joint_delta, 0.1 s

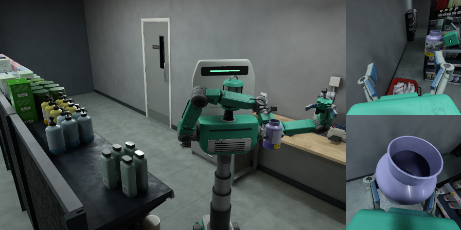R joints 150 -5 77 90 -90 -74 93, 465 115 553, 86 5 -50, 6 -100 0, 84. L joints 143 89 91 115 122 54 4, 393 392 646, 75 -65 -14, -64 -76 7, 116. Torso joints 418. Base. Camera 1610 -481 1109, -94 7 -34, 8 100 -1

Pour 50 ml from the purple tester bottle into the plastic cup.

R501502501502500500500490 L501499501501499501502500 B503531568
